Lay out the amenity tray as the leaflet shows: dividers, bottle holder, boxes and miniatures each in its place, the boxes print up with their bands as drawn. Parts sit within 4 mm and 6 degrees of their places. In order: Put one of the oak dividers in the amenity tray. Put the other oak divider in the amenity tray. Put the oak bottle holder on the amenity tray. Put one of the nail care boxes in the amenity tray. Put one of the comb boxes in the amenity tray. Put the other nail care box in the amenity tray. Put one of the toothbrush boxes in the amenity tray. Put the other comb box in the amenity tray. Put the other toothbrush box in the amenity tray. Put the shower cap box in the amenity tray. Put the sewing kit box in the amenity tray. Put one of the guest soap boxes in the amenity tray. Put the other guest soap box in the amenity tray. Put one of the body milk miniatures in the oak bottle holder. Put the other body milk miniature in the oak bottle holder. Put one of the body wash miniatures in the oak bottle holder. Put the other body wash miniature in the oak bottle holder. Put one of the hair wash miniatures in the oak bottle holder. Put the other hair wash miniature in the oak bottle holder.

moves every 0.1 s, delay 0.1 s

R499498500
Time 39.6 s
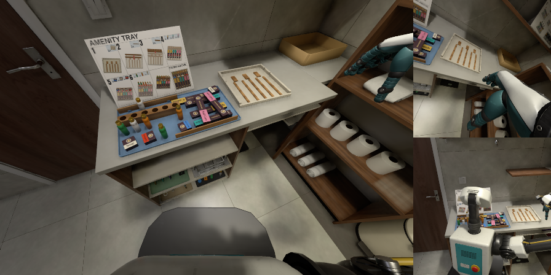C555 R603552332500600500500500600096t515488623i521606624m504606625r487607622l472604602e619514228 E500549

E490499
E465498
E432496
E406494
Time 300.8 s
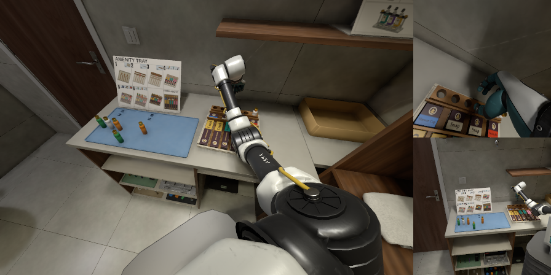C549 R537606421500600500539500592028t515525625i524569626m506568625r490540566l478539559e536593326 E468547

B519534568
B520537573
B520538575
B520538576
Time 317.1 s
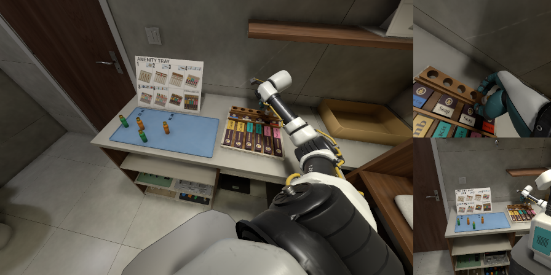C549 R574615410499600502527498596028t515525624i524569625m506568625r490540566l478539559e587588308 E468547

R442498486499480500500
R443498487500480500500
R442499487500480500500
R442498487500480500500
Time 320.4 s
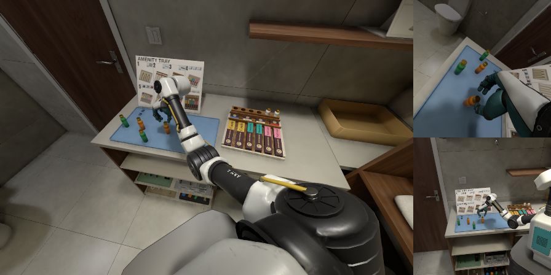C549 R449618382500600500405500531029t515525624i524569625m507569625r490540566l478539559e500601310 E468547

R500513499
R500507499
R500502498
hold
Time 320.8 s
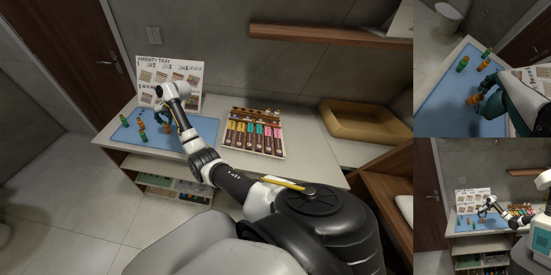C549 R449623382500600500405500531029t515525624i524570625m507569625r490540566l478539559e501603309 E468547

hold
hold
Rt500503501i498498500m499497501
Ri499497500m499495499
Rt500504501i499497500m499495498
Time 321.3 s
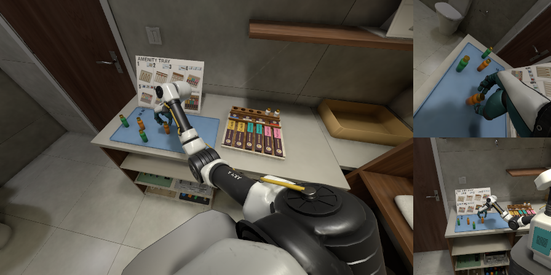C549 R449623382500600500405500531027t515526624i523569625m506568625r490540566l478539559e501603309 E468547

Rt501506500i500497500m499495498
Rt501506500i499496500m499496499
Rm499496499
Ri499496499m499496499
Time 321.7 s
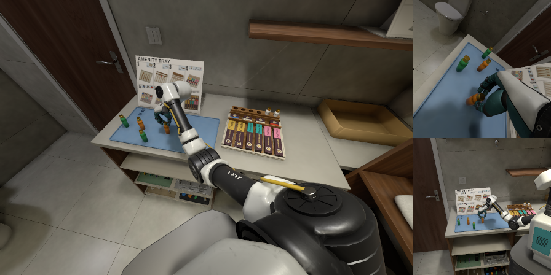C549 R449623382500600500405500531016t516532625i522564625m505562623r490540566l478539559e501603309 E468547

Rt500503500i500495499m499496499
Rt500503499m499495498
Rt499502499i500496499m500495498
Rt499501499i500495498
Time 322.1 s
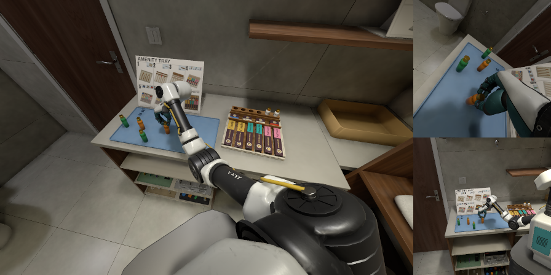C549 R449623382500600500405500531013t516532625i522561625m504558622r490540566l478539559e501603309 E468547

Rt499503499m500496498
Rt499505499
R501495499
R503488500500501500500
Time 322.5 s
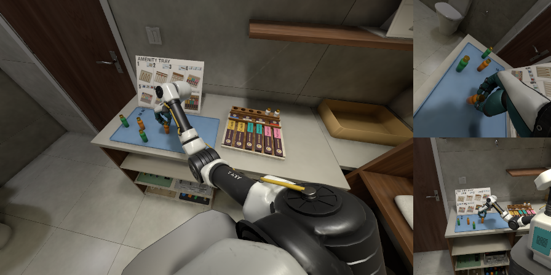C549 R449623382500600500405500531012t515530625i522559623m503556621r490540566l478539559e501603309 E468547

R512476502500504500500
R524464505500508500500
R537461509499512500500
R548469512499515500500
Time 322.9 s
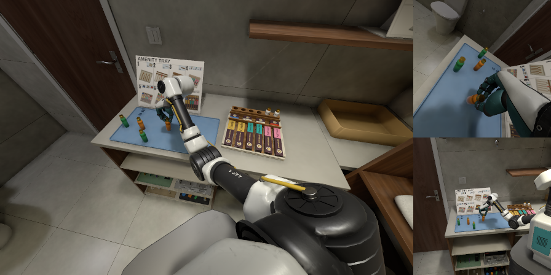C549 R456613384500600500407500538012t515531625i522559623m503556621r490540566l478539559e505601313 E468547

R555481514498517499500
R557491514498518499500
R557497514498518499500
R556499514498518500500
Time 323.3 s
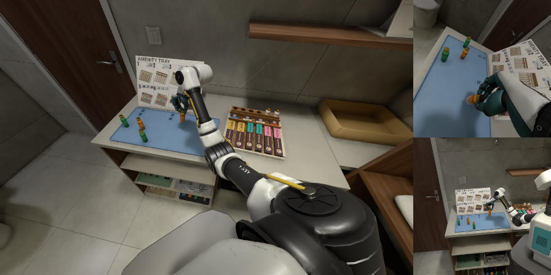C549 R477607389500600497419502559012t515531625i522559623m503556621r490540566l478539559e521603317 E468547

R556498514498518500500
R557498514499518500500
R557498514499518500500
R556498514498518500500
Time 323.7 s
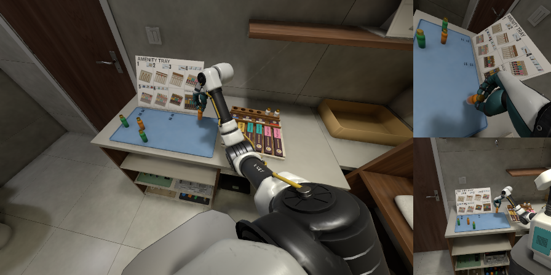C549 R500607396499600495436503577012t515531625i522559623m503556621r490540566l478539559e541603319 E468547

R557498514498518500500
R556498514499518500500
R557498514499519500500
R556498514499518500500
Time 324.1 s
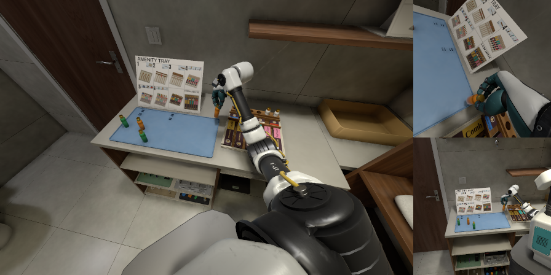C549 R523607402497600493457505590012t515531625i522559623m503556621r490540566l478539559e559599319 E468547

R557499514499518500500
R557498514499518501500
R557498514499518501500
R557497514499518501500
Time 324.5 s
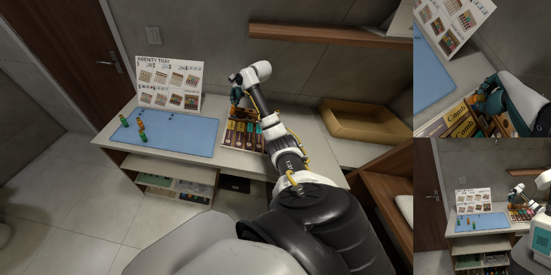C549 R546607408494599492481507598012t515531625i522559623m503556621r490540566l478539559e573591318 E468547

R557498513499519501500
R557498513499519501500
R555498513499518501500
R551498512499516500500
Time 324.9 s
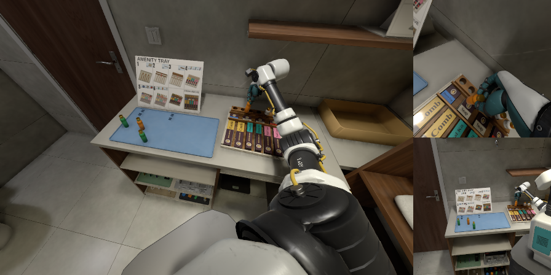C549 R568607414490599492507509599012t515531625i522559623m503556621r490540566l478539559e578585318 E468547

R541498509500513500500
R526498505500508500500
R514498502500505500500
R506497500
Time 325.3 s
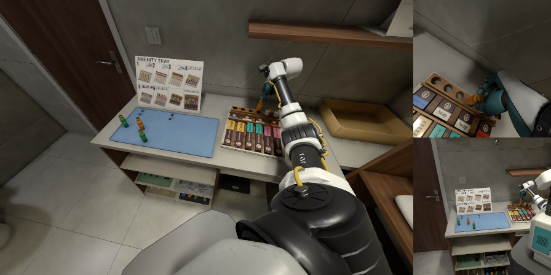C549 R583607418487599493522510597012t515531625i522559623m503556621r490540566l478539559e576581321 E468547

R503498499
hold
hold
hold
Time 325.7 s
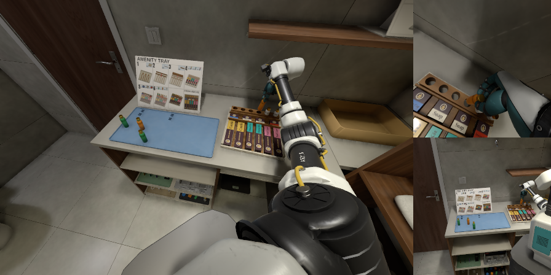C549 R584607418488599493523510597012t515531625i522559623m503556621r490540566l478539559e576581321 E468547

hold
hold
R499497498
hold
R499497498
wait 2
R499503497502501499500
R500507497503501498500
R501509497
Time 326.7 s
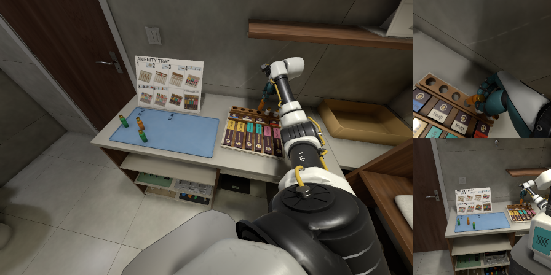C549 R584608418488599494524508597012t515531625i522559623m503556621r490540566l478539559e578583319 E468547

R501505499501500499500
R501503499
R500502499
R501501499
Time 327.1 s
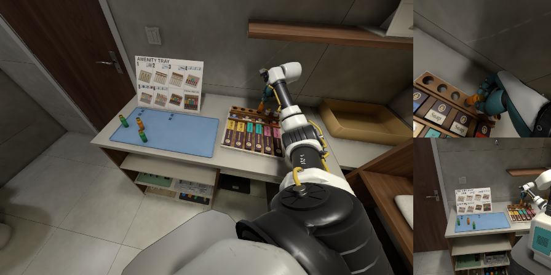C549 R585611418490599495524507597012t515531625i522559623m503556621r490540566l478539559e578583319 E468547

R501501498
R500502498501500499500
R499503497501500498500
R498504497501500497500t500507498
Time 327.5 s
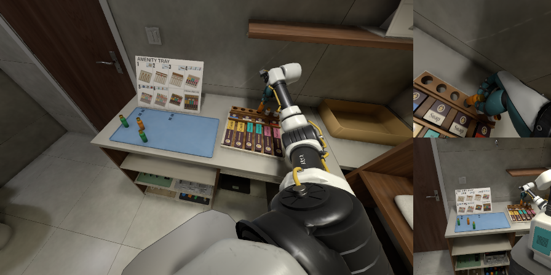C549 R585612419491599497524506597012t515530625i522558623m503556621r490540566l478539559e578584319 E468547

R496504496502500496500t500510498
R496505496502500497500t501512497
R497505496501500498500
Rt500513496m500499500
